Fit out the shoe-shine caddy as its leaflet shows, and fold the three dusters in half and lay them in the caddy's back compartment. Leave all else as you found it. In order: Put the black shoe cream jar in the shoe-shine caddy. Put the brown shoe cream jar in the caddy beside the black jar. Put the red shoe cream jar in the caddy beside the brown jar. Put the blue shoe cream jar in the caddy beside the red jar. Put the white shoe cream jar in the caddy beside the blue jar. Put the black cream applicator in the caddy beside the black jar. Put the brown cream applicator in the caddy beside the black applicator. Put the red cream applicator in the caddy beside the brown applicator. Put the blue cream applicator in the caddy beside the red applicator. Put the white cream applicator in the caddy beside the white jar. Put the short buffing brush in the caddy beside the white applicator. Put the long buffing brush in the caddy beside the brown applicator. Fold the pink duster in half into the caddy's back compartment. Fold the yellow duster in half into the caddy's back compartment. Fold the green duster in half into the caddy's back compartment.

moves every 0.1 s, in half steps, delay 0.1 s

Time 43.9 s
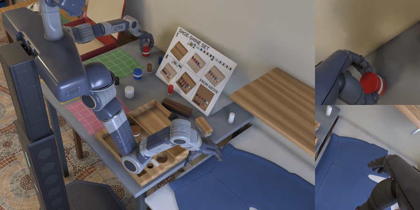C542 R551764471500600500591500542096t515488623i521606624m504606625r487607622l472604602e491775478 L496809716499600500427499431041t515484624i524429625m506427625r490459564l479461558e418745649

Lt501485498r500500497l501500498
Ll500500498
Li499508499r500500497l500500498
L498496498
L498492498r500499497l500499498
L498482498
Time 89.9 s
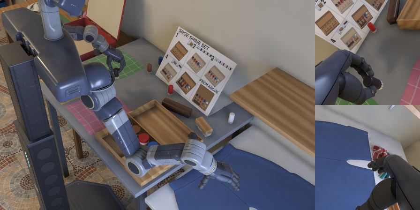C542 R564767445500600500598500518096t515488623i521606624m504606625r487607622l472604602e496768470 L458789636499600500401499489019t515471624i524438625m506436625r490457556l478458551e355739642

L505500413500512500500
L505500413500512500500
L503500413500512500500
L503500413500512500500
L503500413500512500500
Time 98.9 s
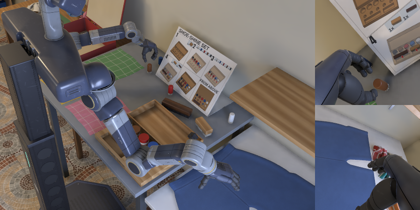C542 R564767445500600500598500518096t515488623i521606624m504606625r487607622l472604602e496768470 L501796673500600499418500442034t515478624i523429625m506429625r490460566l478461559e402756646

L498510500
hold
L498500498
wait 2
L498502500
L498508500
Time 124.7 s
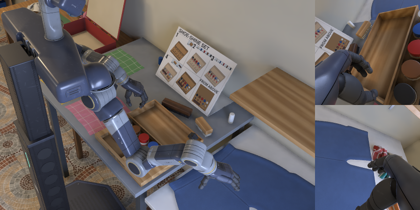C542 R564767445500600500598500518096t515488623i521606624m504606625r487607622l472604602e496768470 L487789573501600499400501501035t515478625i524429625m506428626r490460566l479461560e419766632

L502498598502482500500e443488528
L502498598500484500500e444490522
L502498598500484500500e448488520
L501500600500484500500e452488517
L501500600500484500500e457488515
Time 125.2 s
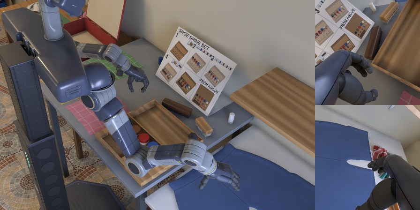C542 R564767445500600500598500518096t515488623i521606624m504606625r487607622l472604602e496768470 L488788599500600500401500486035t515478625i524429625m506428626r490460566l479461560e402763640

L503500600500482500500e463488512
L502498598502482500500e469486511
L502498598502484500500
L500500599500484500500
L500498599500484498500
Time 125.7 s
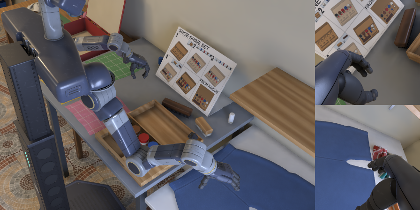C542 R564767445500600500598500518096t515488623i521606624m504606625r487607622l472604602e496768470 L489789627500600500404500471035t515478625i524429625m506428626r490460566l479461560e392759643

L502498598500484498500
L502500598500484500500e496482515
L502500598500484500500e498478516
L502498598502482500500e501480514
L502498598502482500500e507482511
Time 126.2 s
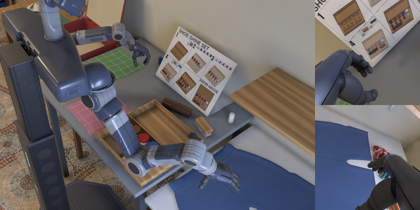C542 R564767445500600500598500518096t515488623i521606624m504606625r487607622l472604602e496768470 L490789654500600499410500456035t515478625i524429625m506428626r490460566l479461560e389755646

L506500594500484500500e515482512
L523502586500488498500e532480515
L544506574502490498500e550478515
L563508562502492500500e570474513
L574508554502494500500e583472509
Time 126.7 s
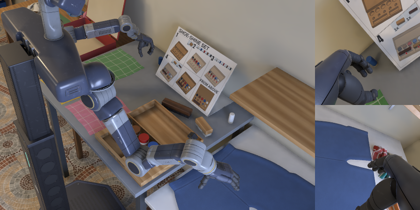C542 R564767445500600500598500518096t515488623i521606624m504606625r487607622l472604602e495768470 L498790677500600499416500446035t515478625i524429625m506428626r490460566l479461560e396750650

L576510548502496498500e583474501
L569510543502496498500e582474495
L552514533
L537520524502498500500
L520526514
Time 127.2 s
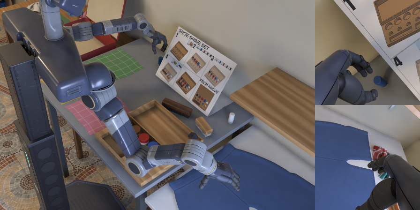C542 R564767445500600500598500518096t515488623i521606624m504606625r487607622l472604602e496768470 L515793689500600499418499443035t515478625i524429625m506428626r490460566l479461560e417743650

L509528505
L502522502
L500512500
L496506498
hold
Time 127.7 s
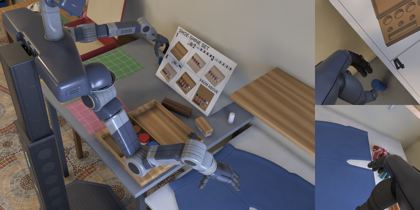C542 R564767445500600500598500518096t515488623i521606624m504606625r487607622l472604602e496768470 L518799691500600500418500442035t515478625i524429625m506428626r490460566l479461560e423743648

hold
L498498500
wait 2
L498502500
L498508500
L498518498
L498524500
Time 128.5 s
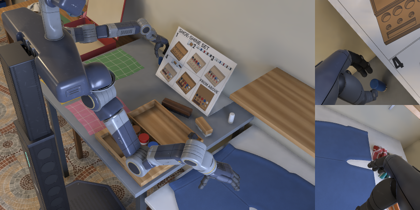C542 R564767445500600500598500518096t515488623i521606624m504606625r487607622l472604602e496768470 L518801691500600500418500442035t515478625i524429625m506428626r490460566l479461560e423744648

L498528500
L498526500
L496520500
L496510500
L498504500
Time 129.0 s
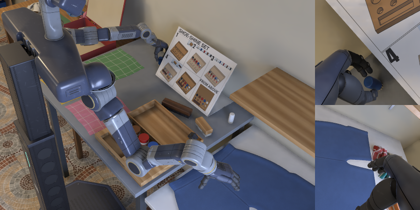C542 R564767445500600500598500518096t515488623i521606624m504606625r487607622l472604602e496768470 L518807691500600500418500442035t515478625i524429625m506428626r490460566l479461560e424746646

hold
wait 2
Lt500493499i500504500m500506499
L496498498
Lt500494500i500504501m500506500
Lt500496500i500504500m500505500
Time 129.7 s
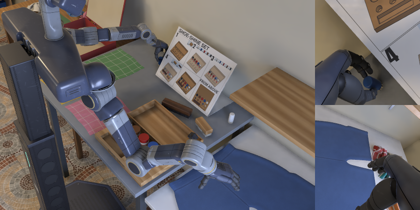C542 R564767445500600500598500518096t515488623i521606624m504606625r487607622l472604602e496768470 L518808691500600500418500442026t515474624i524432625m506433625r490460566l479461560e424746646

Lt500497500i500505500m500505500
Lt500501500i500506500m500500499
Li500505500m500499500
Lt500497500i500501500m500501500
Lt501491498i499501499m500504499r500500499l500500499
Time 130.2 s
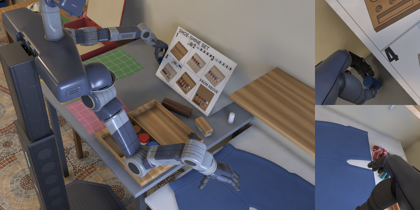C542 R564767445500600500598500518096t515488623i521606624m504606625r487607622l472604602e496768470 L518808691500600500418500442022t515473625i524438626m506435625r490460566l479461560e424746646

Lt501489497i499502498m500506498r500500497l500500497
Lt501492498i499503499m500504499l501500497
Lt500492498i499504499m500505498r500500497
Lr500500497l501499497
hold
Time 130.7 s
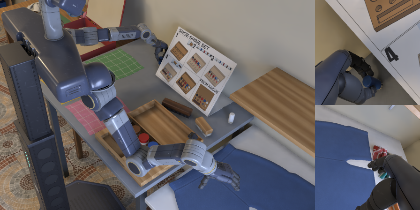C542 R564767445500600500598500518096t515488623i521606624m504606625r487607622l472604602e496768470 L518808691500600500418500442019t515471624i524437625m506436626r490460563l479461557e424746646

Li500504499r500500497l500500498
L498496500t500491498r500499497l500500498
L498492500l500500498
L498482498m500506498r500499498l500499498
L496472498r500499498
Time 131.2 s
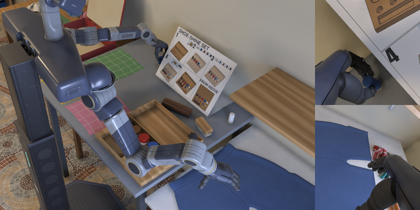C542 R564767445500600500598500518096t515488623i521606624m504606625r487607622l472604602e496768470 L518807691500600500418500443019t515471624i524438625m506436625r490459558l479460553e424746646

L492464499t501490498l500499499
L487458495r499499499l500499499e483486514
L476456484e468490518
L461460472498502500500
L445466460498504500500t501490497i499505499r500499499
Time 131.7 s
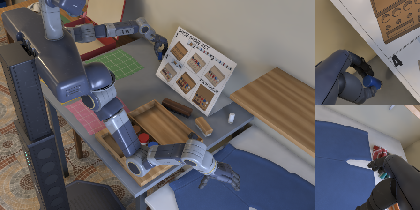C542 R564767445500600500598500518096t515488623i521606624m504606625r487607622l472604602e496768470 L517799690500600500418500442019t515471625i524438625m507436625r490458557l478459552e419744649

L435468453500506500500t501489497m499507498
L430470449500506500500e426518504
L430470447498506500500i499505498e430514499
L438474442498506500500e439514496
L451480435498508500500e453514493
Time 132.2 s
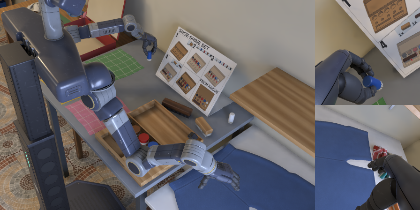C542 R564767445500600500598500518096t515488623i521606624m504606625r487607622l472604602e495768470 L499789677501600501416501446019t515471624i524438626m506436626r490457556l478459551e399749651

L468488425498510502500
L485492417498512502500
L496498410498514502500
L500498407500516500500
L500498407500516500500e507510493
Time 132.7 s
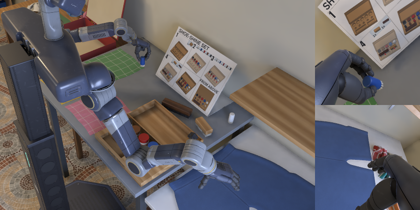C542 R564767445500600500598500518096t515488623i521606624m504606625r487607622l472604602e496768470 L492786656500600500411500454018t515471624i524438625m506436626r490457556l478459551e392753648

L498498410498514500500e512506497
L498500410498514500500e516508496
L498500410500514500500e521510494
L500498409500516500500e527508493
L500498409500516500500e531508493
